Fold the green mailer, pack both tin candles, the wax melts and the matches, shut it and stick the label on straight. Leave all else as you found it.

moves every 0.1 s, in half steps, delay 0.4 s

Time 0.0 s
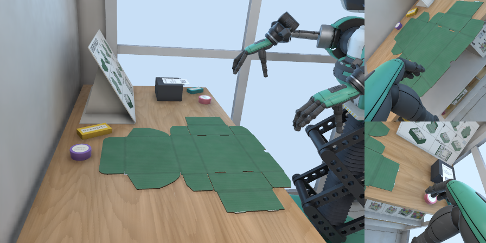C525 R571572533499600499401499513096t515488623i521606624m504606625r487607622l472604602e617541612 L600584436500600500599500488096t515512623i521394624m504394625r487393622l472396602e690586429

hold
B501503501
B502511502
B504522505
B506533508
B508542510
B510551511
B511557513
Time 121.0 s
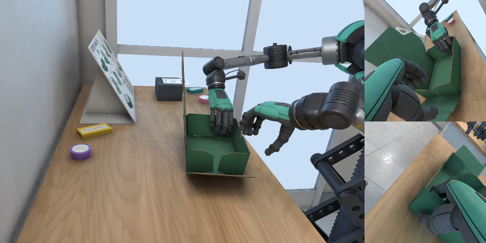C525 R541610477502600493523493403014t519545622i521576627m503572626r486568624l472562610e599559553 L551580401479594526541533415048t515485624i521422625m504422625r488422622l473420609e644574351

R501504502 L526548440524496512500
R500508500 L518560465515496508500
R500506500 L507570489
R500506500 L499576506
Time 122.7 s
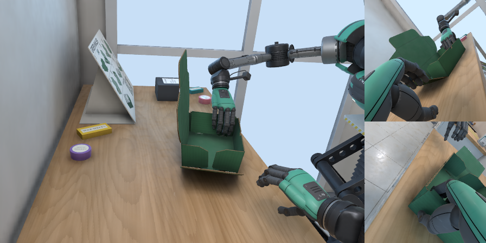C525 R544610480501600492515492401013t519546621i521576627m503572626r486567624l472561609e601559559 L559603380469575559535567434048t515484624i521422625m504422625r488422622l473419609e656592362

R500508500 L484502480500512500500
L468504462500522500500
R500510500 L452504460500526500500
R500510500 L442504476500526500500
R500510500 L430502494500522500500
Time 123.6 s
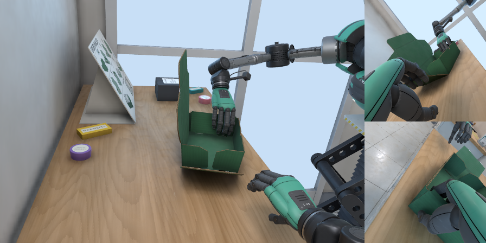C525 R544610480500600492515492401012t519546621i521575627m503572626r486567624l472561609e602559559 L552603374479574564523567430048t515484624i521422625m504422625r488422622l473419609e638585361

L471502534
L493500539498500500500
L505486540500502500500
L506474546498506500500
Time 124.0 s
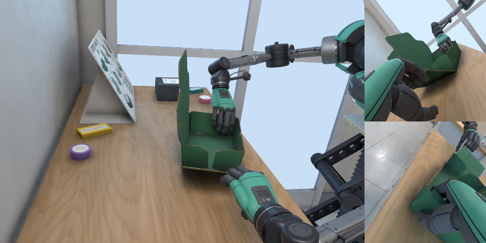C525 R544610480500600492515492401012t519546621i521575627m503572626r486567624l472561609e602559559 L539603376485574566517567428048t515484624i521422625m504422625r488422622l473419609e614572368

Rr500498500l502496499 L503464558496512499500i501499500
Rr500497500l502495499 L502462570493516496500m502501501e508514502
Rr500496500 L504464581489518495500m502503501e499508506
Rr500495500l503494499 L503464583488520499500e491504512
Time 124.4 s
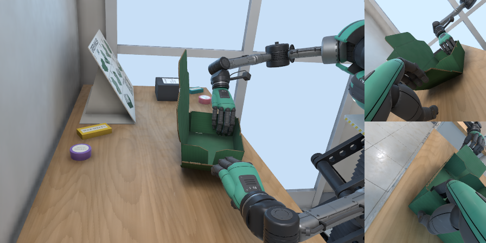C525 R544610480500600493515493401013t519546621i521575627m503571626r486567624l472560609e602559559 L535602382485574566516567428047t515484624i520423625m503422625r488422622l473419609e614574370

L501468582488520499500
Rl503493498 L502482581486520499500
L503492577484518500500
L503502568481514502500
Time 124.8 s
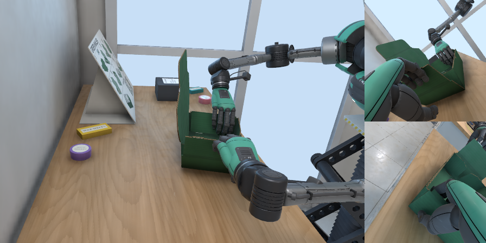C525 R544610480501600492515492401012t519546621i521574627m503571626r485566624l472560609e601559559 L535593396493576564509565424048t515485624i521422625m504422625r488422622l473419609e615577371

L501510556481510502500m500499500
L502516544481506502500
L501524533482502500500
L500528525479500501500i500497501
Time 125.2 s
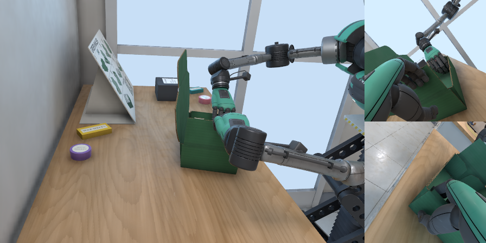C525 R544610480500600493515493401011t519546621i521574627m503571626r485564625l472558609e601559559 L536589411501582557499557418047t515484624i521422625m504423625r488422622l473419609e612577375

L500530518475500502500
L501530515471500501500m499500500
L500528510471500501500i500498500
L501526506471500501500i500500499
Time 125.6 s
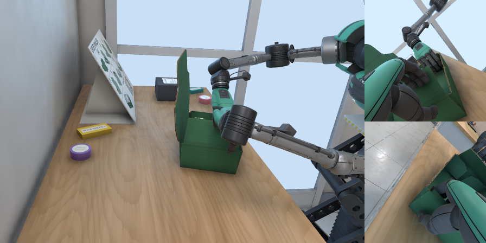C525 R544610480500600493515493401011t519546621i521574627m503570626r485564625l472558609e601559558 L537592420503589545494545411047t515484624i521423625m504422625r488422622l473419609e610578378

L500528502473500502500
L498526500477500501500i500501500
L499518498485500501500
hold
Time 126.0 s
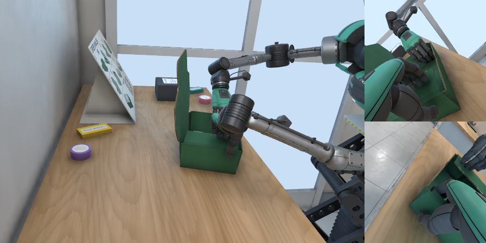C525 R544610480500600493515493401011t519546621i521574627m503570626r485564625l472558609e601559558 L537598423502596528493528404048t515484624i521421626m504422625r488422622l473419609e610578378

hold
L495502503494502501500t500499500i500501500m501499500r500501500l500502500
L494502507490504500500t500495500i500505500m501500500r500505500l500506500
L494506507492502500500i500502500
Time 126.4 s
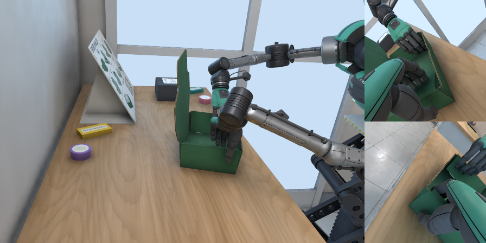C525 R544610480500600493515493401011t519546621i521574627m503570626r485564625l472558609e601559558 L537602423501599513493513401048t515484624i521421625m504421625r488422622l473419609e610577378

L496512501t500496500i500499500r500505500l500506500
L497514495t500496500i500498500r500505500l500506500
L499516494m500499500r499500500l500505500
L499518494t500497500r500499500l500505500
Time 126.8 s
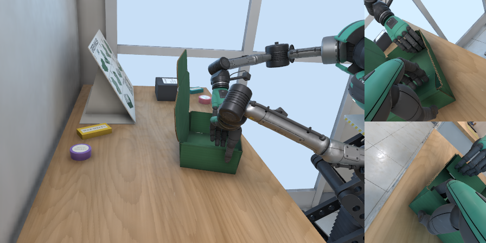C525 R544610480500600493515493401011t519546621i521574627m503570626r485564625l472558609e601559558 L537602423501600509491509401047t515483624i521423625m504420625r488423622l473422609e608576379

L497520493t500497500l500505500
L498518491t500497500l500505500
L498516491t500497500l500505500
L498516491t500497500l500500501
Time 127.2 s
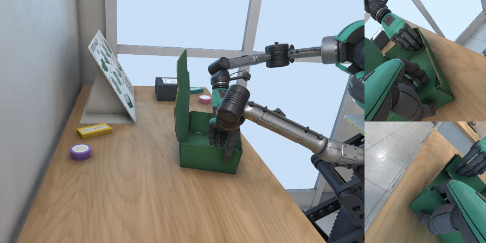C525 R544610480500600493515493401011t519546621i521574627m503570626r485564625l472558609e601559558 L536604423500600507491507401042t515478624i521422625m504421625r488427622l473429609e609576379

L498516491t499497500l500499500
L498514489t499497500
L498512489t500497500
Rm500498500 L498512489t500497500l500501500
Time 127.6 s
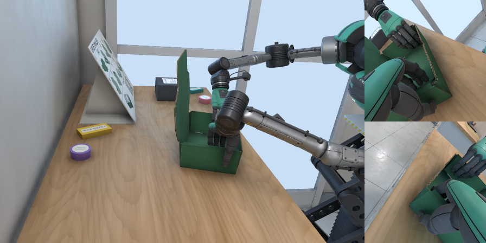C525 R544610480500600493515493401011t519546621i521574627m503570626r485564625l472558609e601559558 L536607422500600507491507401039t516475624i521422625m504420625r488425622l472434609e609577379

Rm500497501l503493498 Lt500497500l500501500
Rm499496501 L499510494t500497500r500501500l500501500
Ll500501500
Rr500496500l504493498 L499508494t500498500
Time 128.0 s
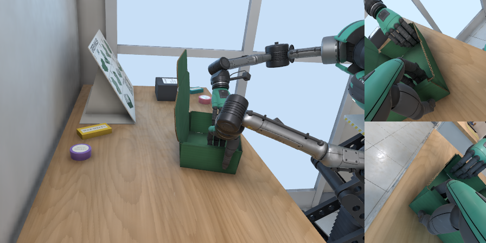C525 R544610480500600493515493401010t519546621i521574627m503570626r485564625l472558609e601559558 L536609422500600507491507401035t515472624i521422625m504420625r488425622l472431609e609577379

Lt500496499i500503500m500501500r500501500l500494500
Lt502485494i500510498m500505499r500502500
Lt503474489i499516497m500508498r500504499l500496500
Lt503474488i499517496m500508498r500505499
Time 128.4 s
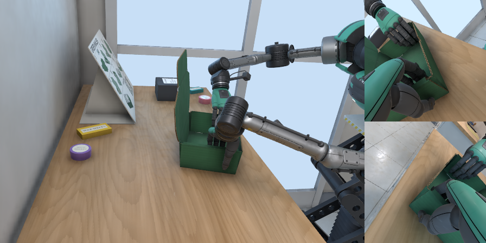C525 R544610480500600493515493401009t519546621i521573627m502569627r485563625l472557609e601559558 L536609421500600507491507401032t515469624i521422625m504420625r488424622l472430609e610578379

Li499516497m500507499r500506499l500501500
Rm500498500r500497500 Lt503478490i500515497
Rm500497500r500496500 Lr500505499
Rm500496500r500495500 Lt504478490i500514497m500505499r500505499l500501500
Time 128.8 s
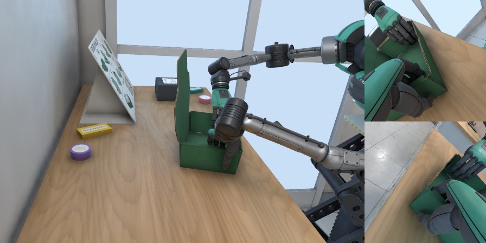C525 R544610480501600493515493401009t519546621i521572627m502568627r485562625l473557609e601559558 L536610420500600507491507401024t515463622i521425625m504423624r488425621l472425609e610578379

R499506496500508498500t498509496i500497500m500498500r500498499l502497499 Lt504477490l500502500
R499504494500518498500t500501500i500499500m500501500r500500499l500499500
R500502492500526500500t500499500i500502500m500502500r501502499l500501500
R500500490500530500500m500503499r501502500l500501500 Ll500502500
R498498489500532500500m500502500 Li500514497r501505499
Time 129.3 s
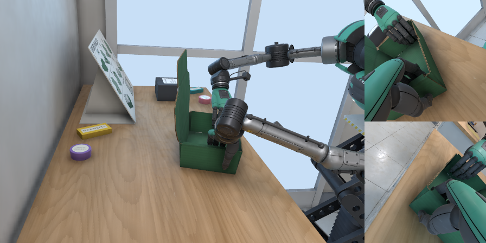C525 R544611480501600493515493401007t519547621i521571627m502567628r484561626l473556609e601559558 L536610420501600507492507401019t515461622i521428625m504427624r487427621l473426609e610578378

R498498489500532500500i500499500m500501500 Ll500501500
R500496492500526500500i500498500 Ll500499500
R499498494t500510496i500497500l500497499 Lt503478490
Rt500512496m500499500l500496499
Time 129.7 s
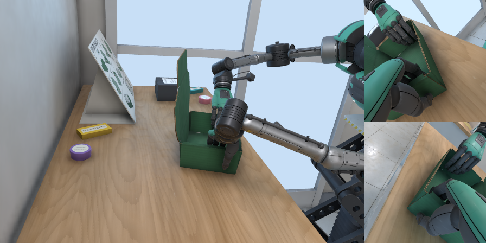C525 R544610479500600493501493400015t519540623i521572627m501568628r484563626l473559610e603559561 L536610420501600507491507401018t515461622i521428625m504427624r487428621l473428609e610578378

Rt501514495l500495498 Ll500501500
Rt501516494l499494498
R500498498t497498501i500489499m503490498r503487496l499496499 L500498500
R501498504t497496501m503489498l500498500 L499500496
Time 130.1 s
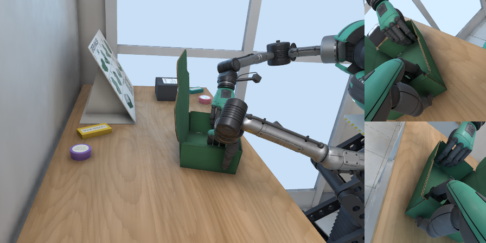C525 R544610478499600493485493401019t518536624i521571627m501569628r485564626l473562610e604558564 L536610420501600507491507401017t515461622i521429625m504427624r488428621l473428609e610578378

R502500511i500489499m502490498 L498500489i499515496m500505499l500501500
R501502515i500492499m500493499 L497500485500500500500t502480492i499516496m500506499r500505499
R501502515i500493499m500499499r501493497 L498498483i499517495m500507498r500506499l500502500
Rt501510497i499493497m500496498r501492497l500498499 L499498487t502484493i499518495m500508497
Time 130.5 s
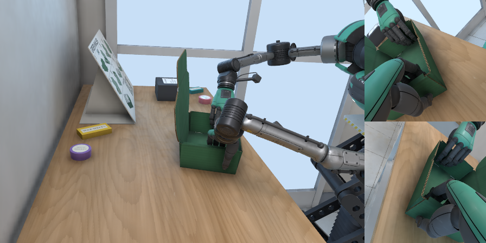C525 R544610478500600493485493401016t517536624i521568627m502566627r485562625l472561610e604558564 L536610420501600507491507401017t515461622i521429625m504428624r488428621l473429609e610578378

Rt502522492i499487494m500493496r501491496l500497499
Rt504530486i498481491m500489495r502489495
Rt503525488
Rr502489495
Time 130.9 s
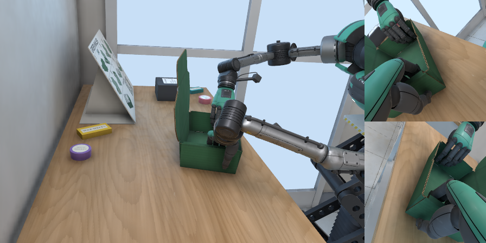C525 R544609479499600492485492401011t515532624i522558626m504559626r486559625l473560610e605558565 L536610419501600507490507401013t515455621i521428625m504427625r488427621l473428609e610577378

hold
R499502512 L498500489t502486494r500507498
hold
hold
R500502510 L499498487
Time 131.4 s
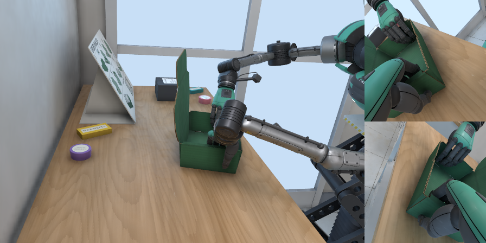C525 R544610479499600492486492401003t515540622i520557625m503558626r486559624l472560609e605558565 L536610419501600507490507401012t515455621i521428625m504427624r488427621l472428609e610577378

hold
hold
R499502512 L498498489t502487495i500519495m500509498
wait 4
R499502514 L499500487
L499500485
R499502514 Lt501488494l501503499
R498504516t503523489m502489495r502489496 L498498483
Lt501489495
Rt504524488m501490495 Lt503481490i499517496m500507498r500504500l500502500
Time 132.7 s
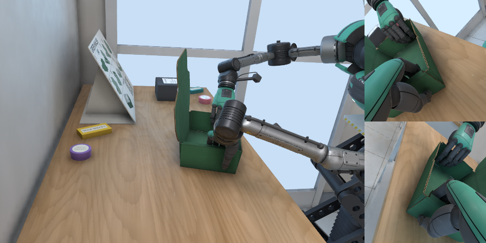C525 R544609479499600492486492401003t515540622i520558625m503559626r486559624l472560609e605558565 L536610419501600507490507401012t515455622i521428625m504427625r487427621l472428609e609577378

hold
Lt503482490
R501502515 Lt503484491i499519495m500509498
Ll500503500
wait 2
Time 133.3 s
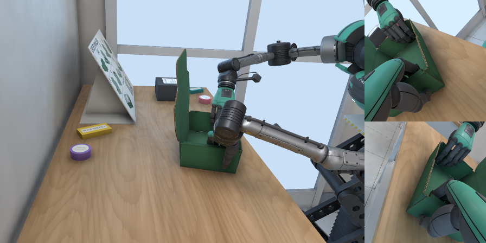C525 R544609479499600492486492401003t515540622i520558626m504559626r486559624l472561609e606558565 L536610418501600508490508401011t515452620i521426626m504426625r487426622l472427609e609577378

Lr501506498l501503500
R498504516 L498500483
R500504518 L498500481
R499504520 L499500479t503484491i500519495m501509498r500504499l500502500
hold
Ll500502500
L497500479r500504499l500502500
R499504520
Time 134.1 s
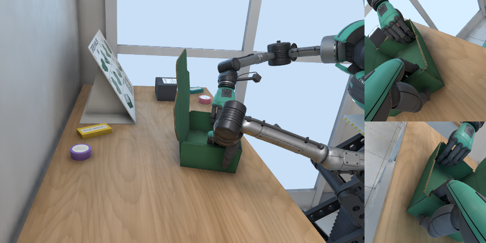C525 R545609480499600492486492401003t515541622i520559626m503559626r486560624l472561610e606558566 L536610418501600508490508401011t516451620i521426626m504425625r488425621l472426609e609577378

Ll500502500
Lm500511497r500504499l500502500
Lt502488493
hold
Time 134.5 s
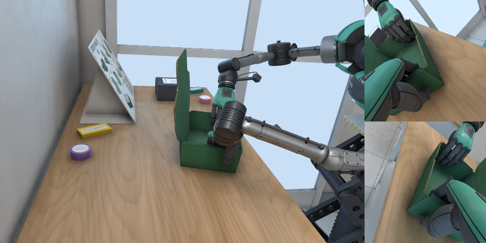C525 R545609480499600492486492401003t515541622i520559626m503560626r486560625l472561610e606558566 L536610418501600508490508401010t516449619i521424626m504423626r487423621l472424609e610577378

Ll500502500
R497502514501504496500t502517493i500483494m501490496r502489495l500497499 L499500487499496496500t502493496i499518496m500510498r500503500
R496500501495504487500t502512495i501486495m501491497r502490496 L498498500501498486500t501498499i499515497m500508498
R493498494489504477500t501508497i501488496m501493497 L497498505506498475500t501501501i500513498m500507499r500502500l500501500
R493496496484506472500t501507497i500491497m500495498r501493497l500499500 L495500503507496469500t501502500i500510498m500505499
R494496501484506472500t500507498i499494498m500497499r500495498 L494500501508496467500t500501500i500506499m500502500l500501500
R495496503486506472500t500507498r500497499 L496498499505496470500i500504499r500501500
